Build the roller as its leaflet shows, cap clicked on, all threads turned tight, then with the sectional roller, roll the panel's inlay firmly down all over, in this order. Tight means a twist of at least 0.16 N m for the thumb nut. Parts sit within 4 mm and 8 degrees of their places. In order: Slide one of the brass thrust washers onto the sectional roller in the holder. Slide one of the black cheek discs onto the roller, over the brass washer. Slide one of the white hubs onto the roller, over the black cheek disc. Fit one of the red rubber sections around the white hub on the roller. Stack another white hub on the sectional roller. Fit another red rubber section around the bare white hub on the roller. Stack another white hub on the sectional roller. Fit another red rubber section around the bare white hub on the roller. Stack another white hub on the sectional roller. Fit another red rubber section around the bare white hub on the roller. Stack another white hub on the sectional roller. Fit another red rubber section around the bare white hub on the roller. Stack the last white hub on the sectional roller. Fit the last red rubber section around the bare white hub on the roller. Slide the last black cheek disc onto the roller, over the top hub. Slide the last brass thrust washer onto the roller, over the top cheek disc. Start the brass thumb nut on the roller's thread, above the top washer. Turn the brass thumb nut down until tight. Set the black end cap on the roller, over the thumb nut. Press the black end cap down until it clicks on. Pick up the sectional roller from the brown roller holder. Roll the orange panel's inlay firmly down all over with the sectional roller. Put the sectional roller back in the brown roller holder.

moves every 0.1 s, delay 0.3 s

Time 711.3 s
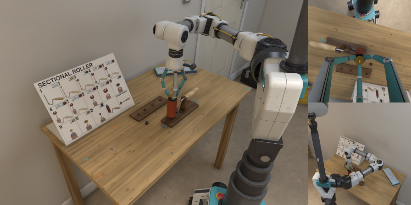C537 R526653473500600500415500448025t500481699i516509699m483510699e572593547

R501498499500562500500
R501497498500565500500i487494496
R501498498500565500500m511492496
R501498499500565500500
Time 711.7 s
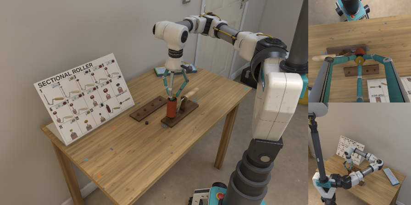C537 R525653473500600500401500488024t500482699i516509699m483510699e571593547

R501498499500565500500e504496501
R501498499501566500500
R501498499501566500500
R501498498500566500500
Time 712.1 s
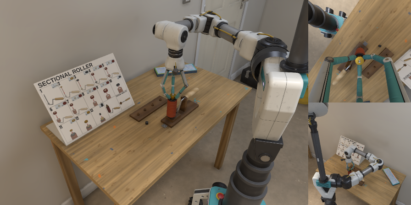C537 R525653473501600500421500561024t500482699i516509699m483509699e572592547

R501498499500565500500
R501498499500565500500e505495502
R501498499500565500500
R500498498500566500500
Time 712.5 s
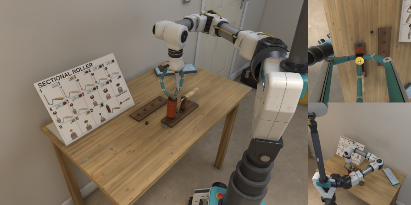C537 R525653473501600500487500599024t500482699i516509699m483509699e572591547

R501499498500566500500
R501498498500566500500
R501498498500565500500e504495501
R501498499500565500500
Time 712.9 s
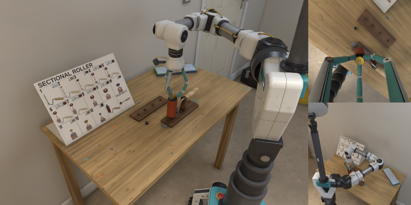C537 R526653473500600499560500580024t500482699i516509699m483509699e573589548

R501498499500565500500
R501498498500566500500
R501498498500566500500
R500498498500566500500i487493496m512493496e503496501
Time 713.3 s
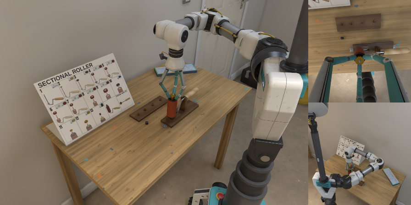C537 R526653473500600499599500514024t500482699i516509699m483509699e573588548

R500498498500565500500
R500498498500565500500
R501498498500565499500
R501498498500564500500e502496500
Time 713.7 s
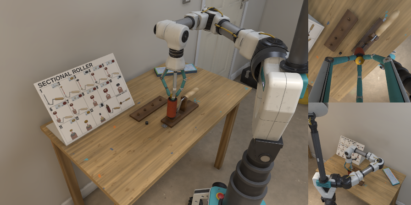C537 R526653473499600499586500448024t500482699i516509699m483509699e573587548

R501498499500557500500
R501498499500547500500
R501498499500529500500
R500498498500514500500m511492495
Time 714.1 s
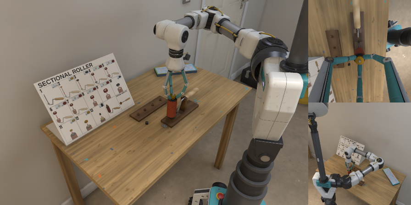C537 R525654473500600500515500401024t500482699i517509699m484510699e573586547

hold
R501498498
hold
Rt500507499i490495497m508494497
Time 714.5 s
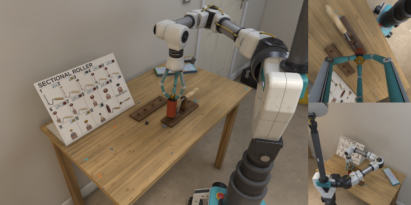C537 R526653473500600500473500404024t500482699i516509699m484510699e573585547

Rt500502499i497498499m503498499
R500498499500498500500t500499500i501500500m500501500
R501498499500487500500i501501500m499501500
R501498499500473500500t500498500i502501500m499501500
R501498498500457500500t500498500i502501500m498501500e503500501
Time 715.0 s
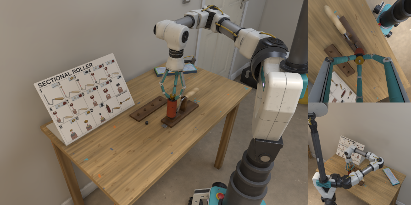C537 R526653473500600500473500404026t500481699i517509700m483509699e573585547

R501499498500445500500t500497500i502501500m498501500
R501499498501438500500t500499500
R501499499501435500500t500499500i502502500
R500499499500435500500t500499500m499501500
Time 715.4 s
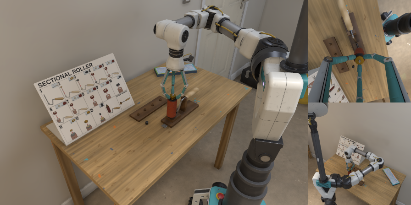C537 R526653473500600500507500400031t500478699i519510700m481511699e573586548

R500499499500435500500
R501499499500435500500t500498501e503504502
R501499499500435500500
R501499499500435500500m499500501
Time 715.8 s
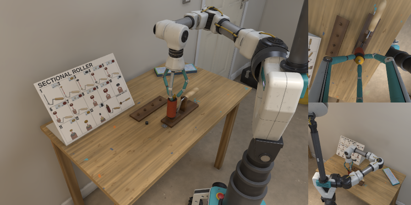C537 R526653473500600500574500433035t500477699i521512700m480512699e573587547

R500499499500435500500
R501499499500434501500e503504501
R501499498500434501500
R501498498500434501500
